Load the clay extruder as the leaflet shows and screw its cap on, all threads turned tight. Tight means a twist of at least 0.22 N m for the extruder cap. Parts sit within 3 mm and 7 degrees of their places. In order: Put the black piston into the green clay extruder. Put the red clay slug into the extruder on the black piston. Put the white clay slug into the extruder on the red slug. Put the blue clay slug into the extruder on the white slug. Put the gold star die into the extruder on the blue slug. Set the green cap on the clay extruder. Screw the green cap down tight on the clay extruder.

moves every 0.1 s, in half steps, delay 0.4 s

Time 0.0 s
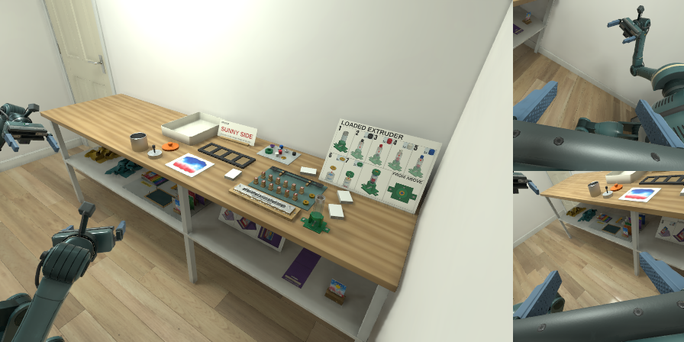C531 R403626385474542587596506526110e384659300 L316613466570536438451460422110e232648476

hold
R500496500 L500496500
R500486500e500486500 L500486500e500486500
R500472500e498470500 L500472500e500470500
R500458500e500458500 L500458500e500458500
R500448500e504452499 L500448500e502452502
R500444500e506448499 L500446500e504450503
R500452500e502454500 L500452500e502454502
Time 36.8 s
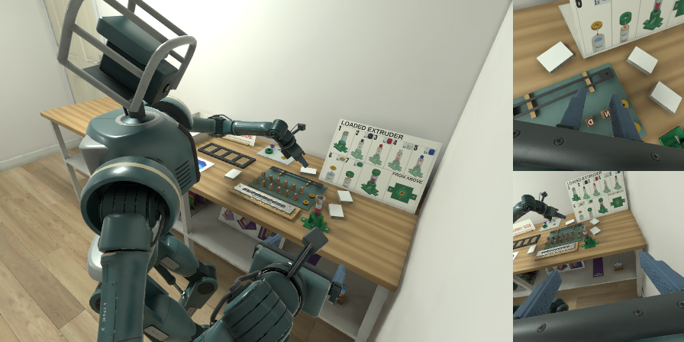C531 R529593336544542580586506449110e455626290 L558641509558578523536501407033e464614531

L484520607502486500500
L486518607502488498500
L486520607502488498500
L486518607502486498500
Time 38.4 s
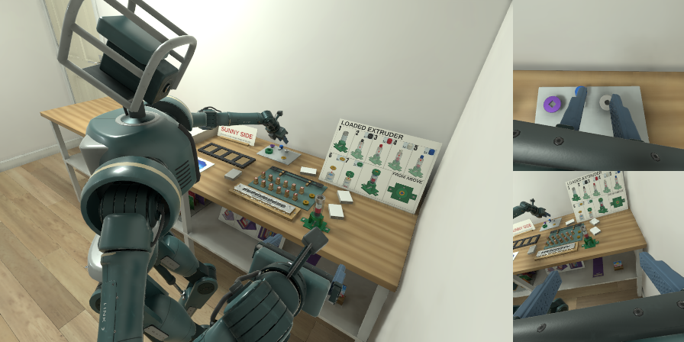C531 R529593336544542580586506449110e455626291 L546657598548575546569500428033e453608538

L500500500
hold
hold
hold
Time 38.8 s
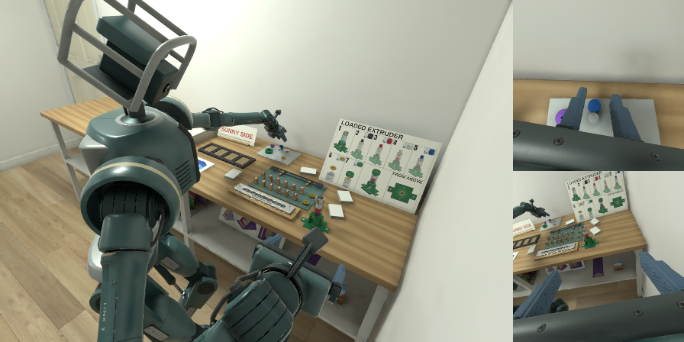C531 R529593336544542580586506449110e455626291 L545658604547574548571500430033e457608537

L500516500
L500530500
L502536498
L500532498
L500526500
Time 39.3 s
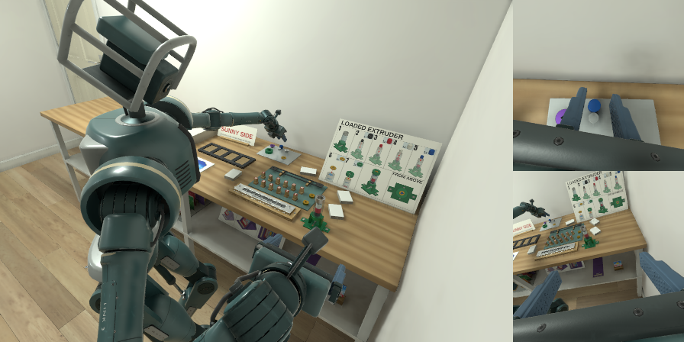C531 R529593336544542580586506449110e455626291 L545658604547574548571500430033e457609536

L500520500
hold
hold
L500500500500500500485
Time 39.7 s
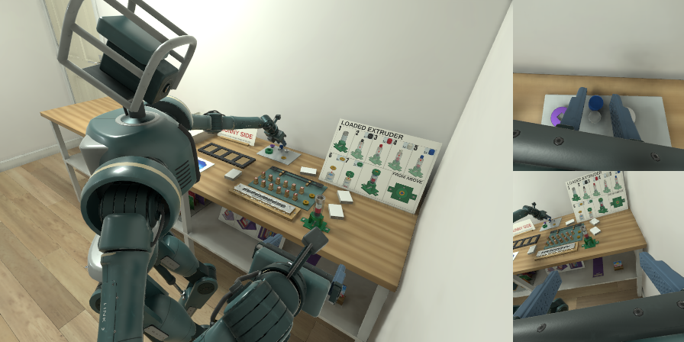C531 R529593336544542580586506449110e455626291 L545665604547574548571500430033e459611535

hold
hold
hold
hold
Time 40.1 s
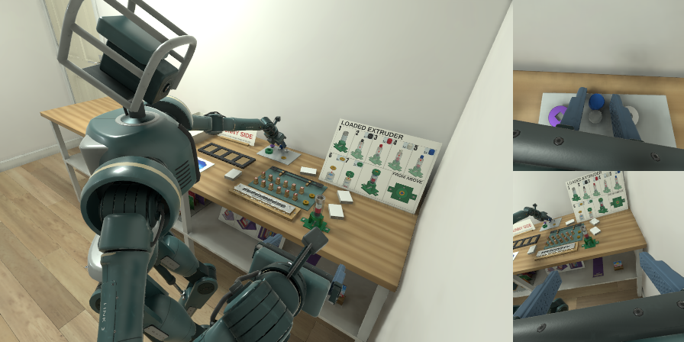C531 R529593336544542580586506449110e455626291 L545667604547574548571500430032e460612534

hold
L500482500500500500497
L500464498
L503444479500502500500
L506438453500506500500
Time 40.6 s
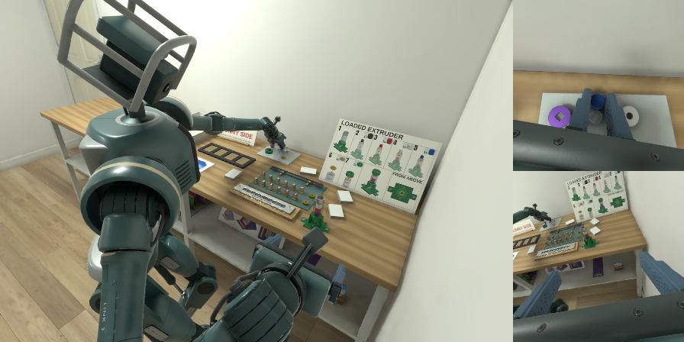C531 R529593336544542580586506449110e455626291 L545667604547574548571500430020e460612534

L510450422500508500500
L513468399500510500500
L515478387498512500500
L514480389498514500500
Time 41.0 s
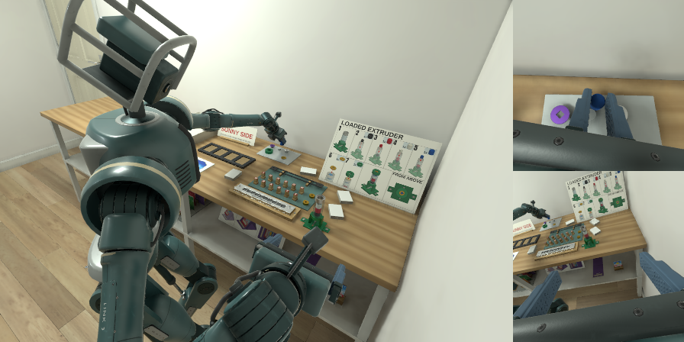C531 R529593336544542580586506449110e455626291 L546658601548574547571500429020e457609537

L516480389498514500500
L516480389500514500500
L515480387500512500500
L515480387500512500500
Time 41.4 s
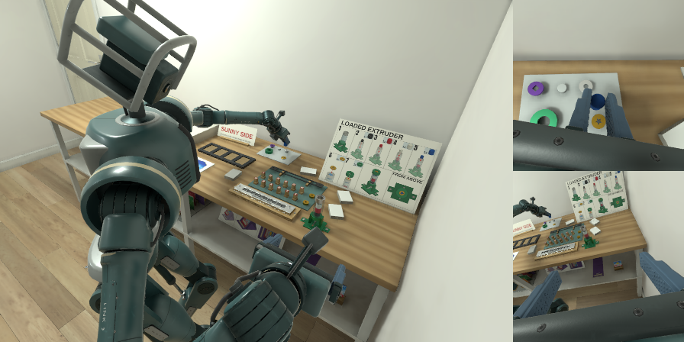C531 R529593336544542580586506449110e455626291 L548651580551574544565500424020e448606540

L516478389498512500500
L516478391498514500500
L515478387500514500500
L515478387500512500500
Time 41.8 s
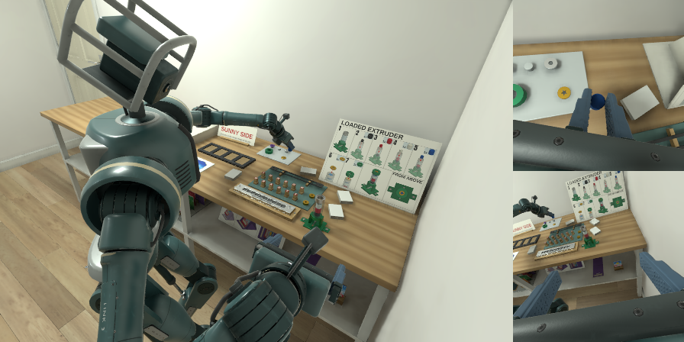C531 R529593336544542580586506449110e455626290 L552646553555574538557500418020e447607540

L516480389500512500500e542512480
L516478389500514500500
L514478389500514500500
L513478387498512500500
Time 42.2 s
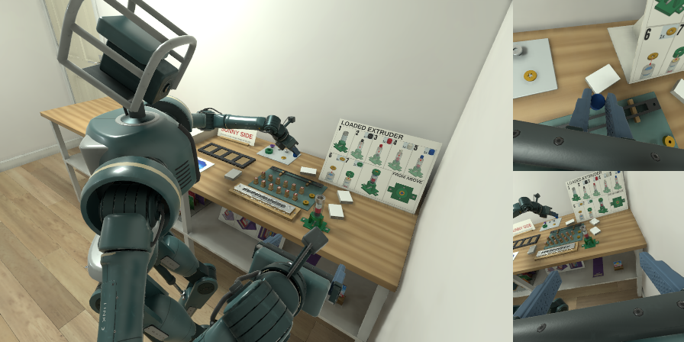C531 R529593336544542580586506449110e455626290 L555642533558574533550500413020e451609538

L516478389498512500500
L516478389500512500500
L514478389500512500500
L514478389500512500500
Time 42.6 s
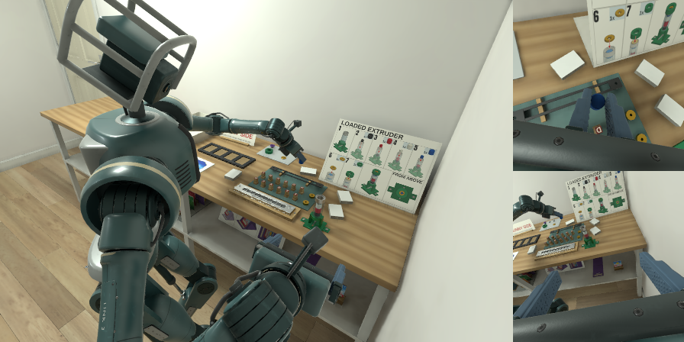C531 R529593336544542580586506449110e455626291 L558637509561574528541500409020e461612533

L515480387500514500500
L514486389500514500500
L513494397500512498500e550488449
L512502408500510498500e543480458
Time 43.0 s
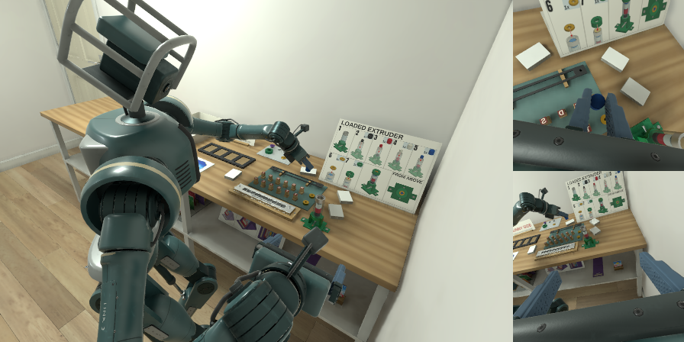C531 R529593336544542580586506449110e455626291 L562632483563574521532500405020e477616521

L509510418500510500500e537488457
L508516426498510500500
L507514443498506500500
L503512463500504500500e514494480
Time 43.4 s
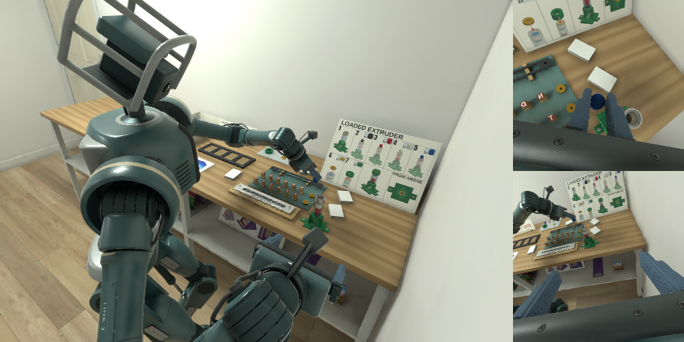C531 R529593336544542580586506449110e455626291 L564630463565574517524500403020e486615512

L502506484
hold
hold
L498506502
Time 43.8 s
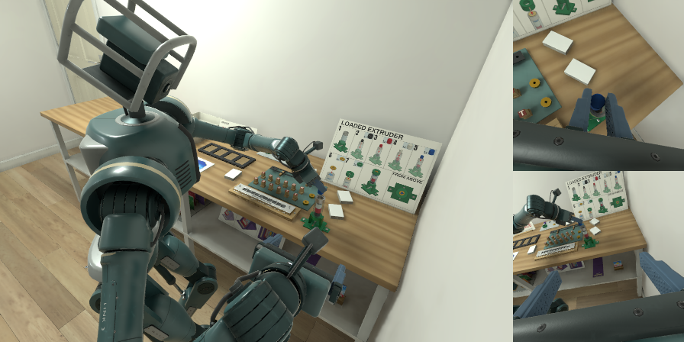C531 R529593336544542580586506449110e455626291 L566633449566574513519500402020e492614503

L498514502
L498516502
L500516502
L500514500
L500512500
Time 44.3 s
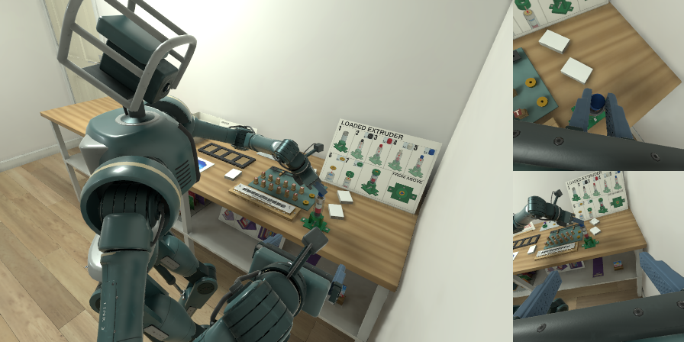C531 R529593336544542580586506449110e455626291 L566634448566574512518500402020e493613502

L500508500
L500502500500500500513
hold
hold
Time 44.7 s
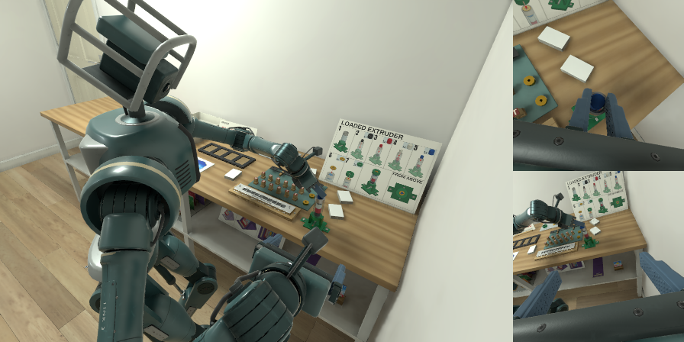C531 R529593336544542580586506449110e455626291 L566637448566574512518500402020e492615503

hold
L500500500
hold
hold
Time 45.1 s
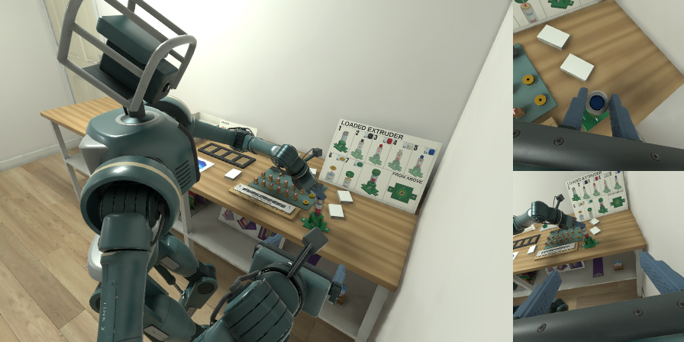C531 R529593336544542580586506449110e455626291 L566638448566574512519500402033e492615503

L498486502
L497472510500500500507
L495468537500496502500
L493478566498492502500
L489492588498492502500
L485506603500490502500
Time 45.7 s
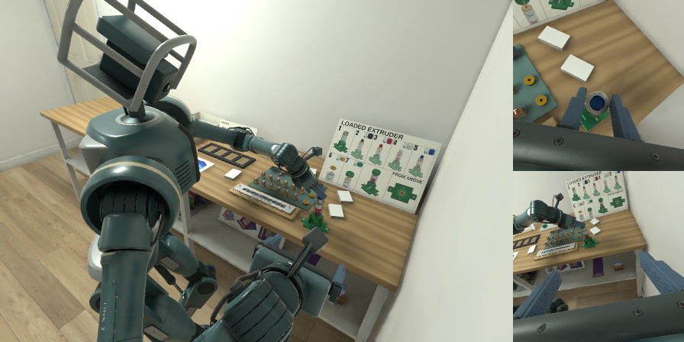C531 R529593336544542580586506449110e455626291 L566635449566574512518500402033e492614504

L485518603500490502500
L485524603498490502500
L486528605498490502500
L486528605500490502500
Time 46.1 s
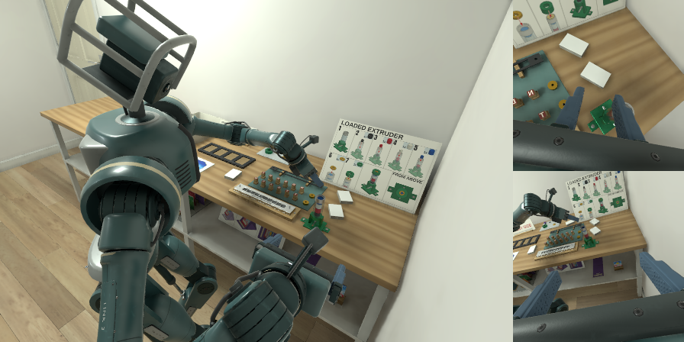C531 R529593336544542580586506449110e455626291 L564633463564575515523500403040e488613511

L487528601500490502500
L485528603498490502500
L485528603498490502500
L485528601500490502500
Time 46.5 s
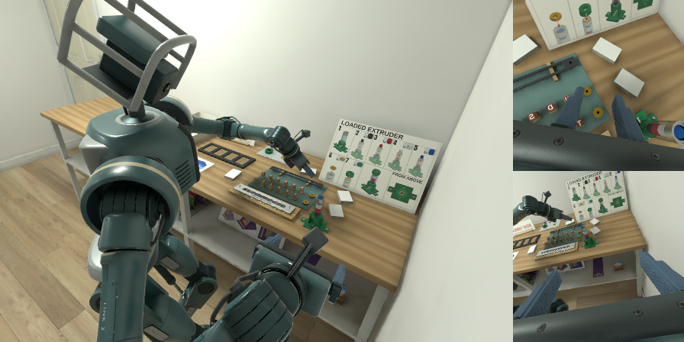C531 R529593336544542580586506449110e455626291 L560638488562576520531499405040e472612526

L485528601500490502500
L485526603498490502500
L485526603498490502500
L485528603501488504500e466480519
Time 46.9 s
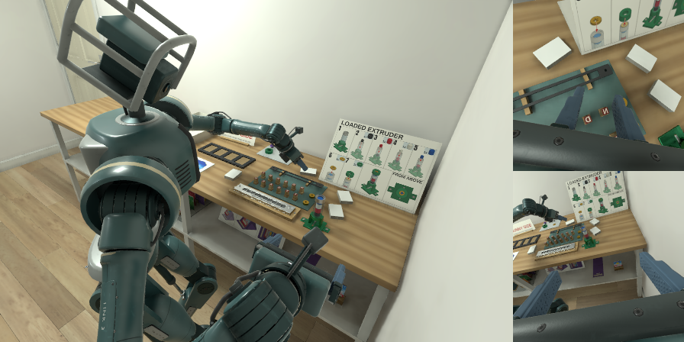C531 R529593336544542580586506449110e455626291 L557644507559577523537499407040e463611533

L485528603501488504500
L485526603500490502500
L483528603498490502500
L485528601498490502500
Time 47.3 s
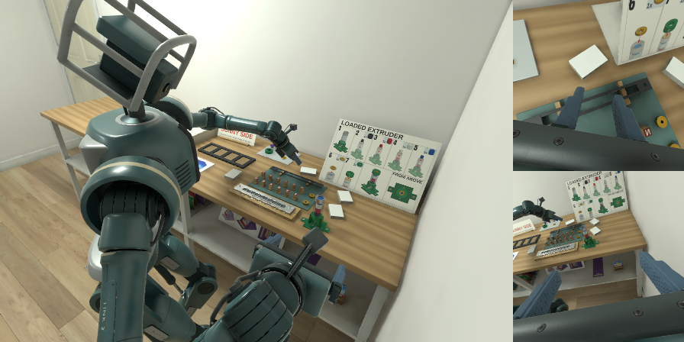C531 R529593336544542580586506449110e455626291 L554649529556578527544499410040e453608538

L485526601500490502500
L487526599500490502500
L487524588500492502500
L490520574500492502500
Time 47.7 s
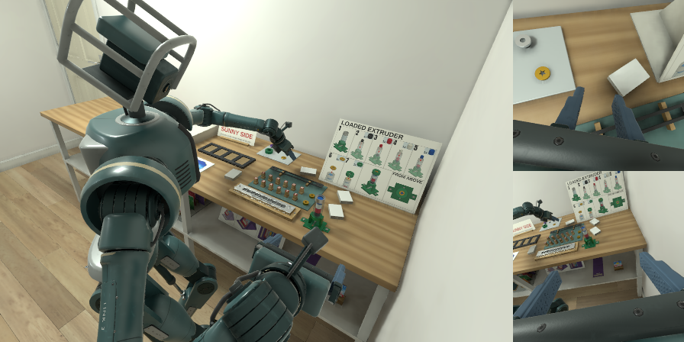C531 R529593336544542580586506449110e455626291 L551655551552580530551499414040e448605541

L492514549
L494508531500496500500
L496504517
hold
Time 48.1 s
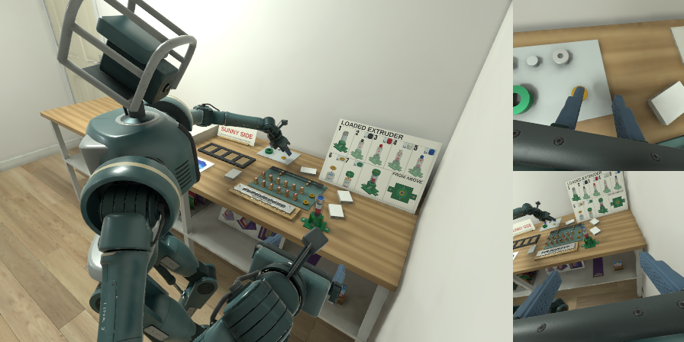C531 R529593336544542580586506449110e455626291 L548660570549580533556500417040e448605541

hold
hold
L500510500
L500522500
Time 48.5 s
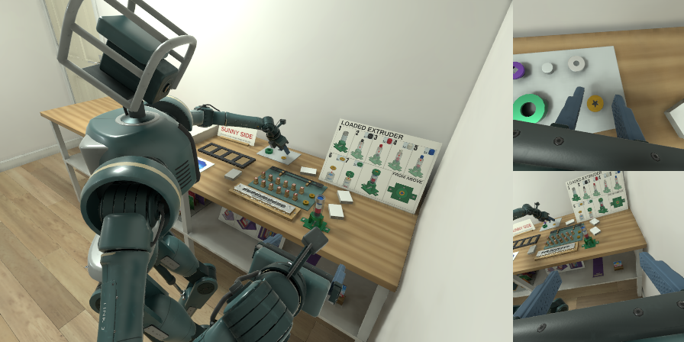C531 R529593336544542580586506449110e455626291 L547662576548581535558500419040e448606540

L500530498
L502528498
L502524500
L500518500
L498510500
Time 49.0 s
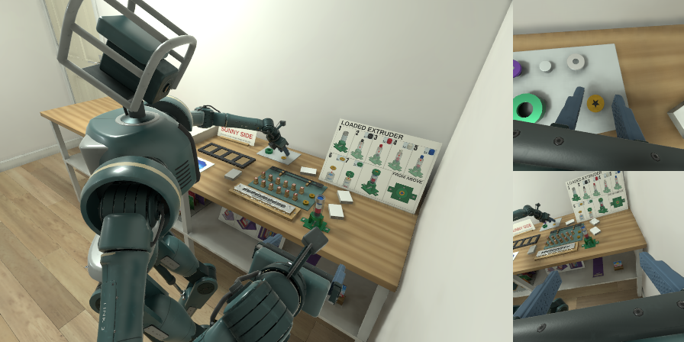C531 R529593336544542580586506449110e455626291 L547665576548580535558500419040e449606540

hold
hold
L500500500500500500484
hold
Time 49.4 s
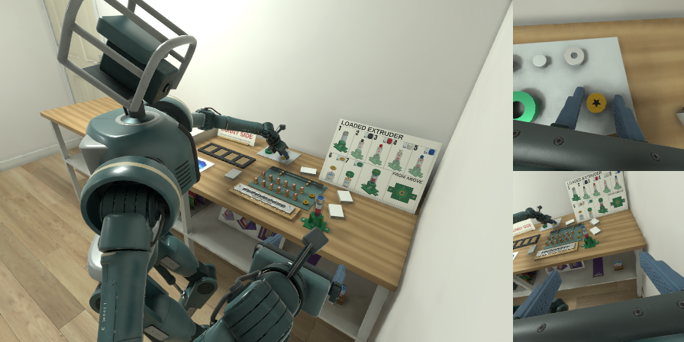C531 R529593336544542580586506449110e455626291 L547669576548580535558500419040e450609539

hold
hold
hold
L500500500500500500497
hold
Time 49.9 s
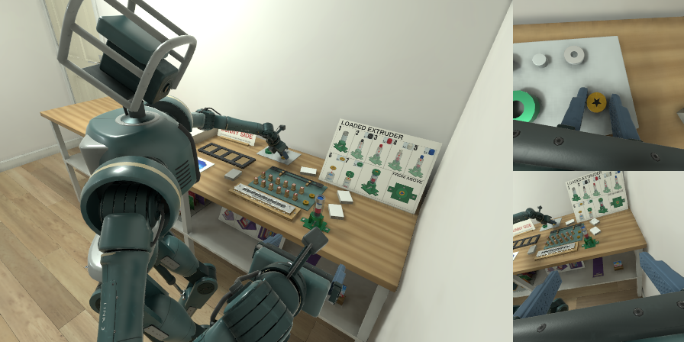C531 R529593336544542580586506449110e455626291 L547669576548580535558500419028e450609539

hold
L500482500500500500497
L501464496
L504444481500504500500
L507436459500510500500
L511444428500516500500
L516462405500520500500
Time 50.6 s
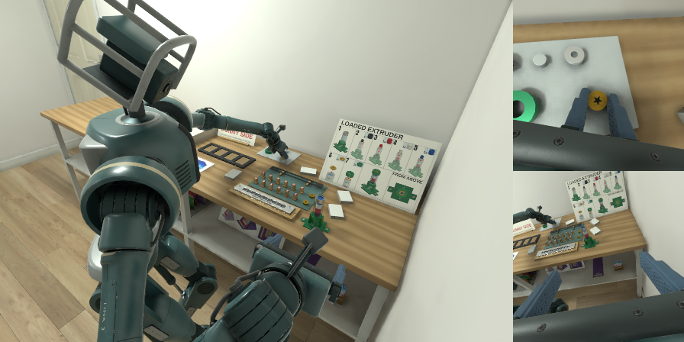C531 R529593336544542580586506449110e455626291 L547668576548580535558500419026e450608539

L516472395500522500500
L516474391500522500500e504492501
L516474393500522500500
L518474393498524500500
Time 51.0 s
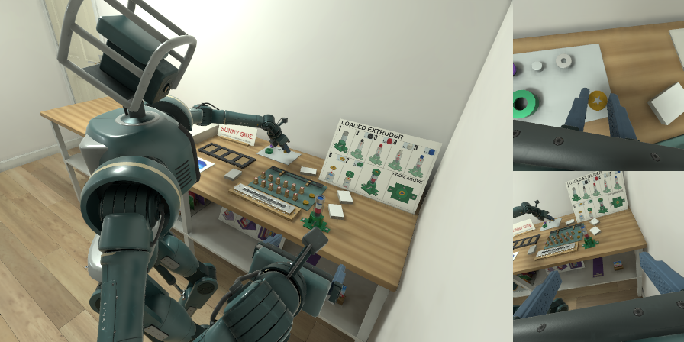C531 R529593336544542580586506449110e455626291 L548656567551580532553500415026e447604541

L518476389498524500500
L516476391500522500500
L516474391500522500500
L516472389498524500500
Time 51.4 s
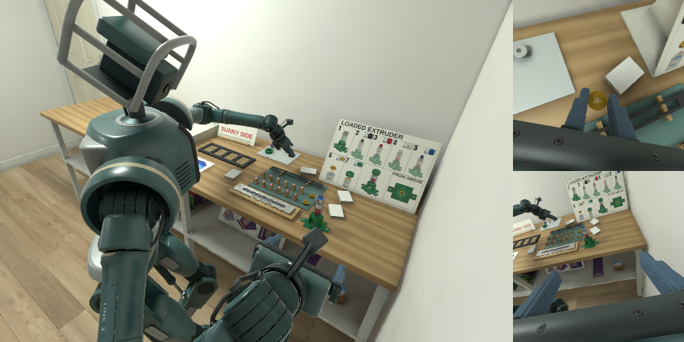C531 R529593336544542580586506449110e455626290 L552650542555580522537501407026e449603541

L516474391498524500500
L516474391500524500500
L514476393500522500500
L514474391500522500500
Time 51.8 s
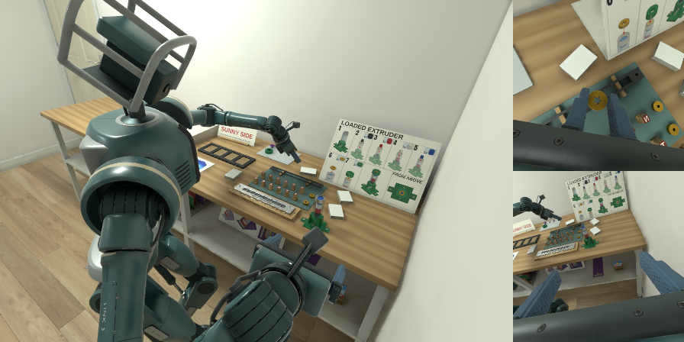C531 R529593336544542580586506449110e455626290 L556645521558580514522500403026e453605539

L514474391500524500500e554504467
L516474391500524500500e556500464
L516476391500522500500e557498460
L514482391498522500500e556504454
